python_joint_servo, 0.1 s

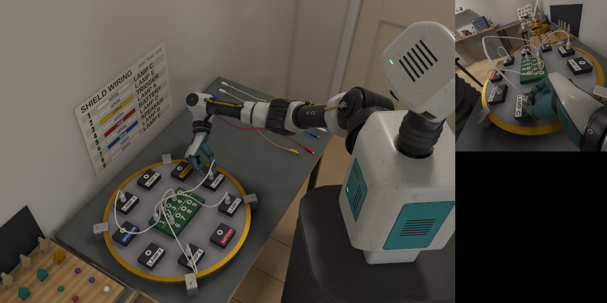R joints 26 43 48 94 -102 -41, 368 -401 74, -46 63 -62, 82 58 -2, 4, tips 20 33 124, 16 60 125, 6 45 63, -10 43 56, -22 42 51. Torso joints 433. Base. Camera 362 521 1142, -4 -69 -72, -100 6 0
arm.servo_j([0.446, 0.750, 0.843, 1.646, -1.788, -0.709])
arm.gripper.move(0.004)
arm.move_thumb(0.020, 0.033, 0.124)
arm.move_index(0.016, 0.060, 0.125)
arm.move_middle(0.006, 0.045, 0.063)
arm.move_ring(-0.010, 0.043, 0.056)
arm.move_little(-0.022, 0.042, 0.051)
torso.move(0.433)
base.move(0.000, 0.000, 0.000)

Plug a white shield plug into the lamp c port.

arm.servo_j([0.444, 0.751, 0.847, 1.647, -1.786, -0.706])
arm.gripper.move(0.008)
arm.move_thumb(0.020, 0.030, 0.123)
arm.move_index(0.016, 0.062, 0.125)
arm.move_middle(0.006, 0.045, 0.064)
arm.move_little(-0.021, 0.041, 0.051)
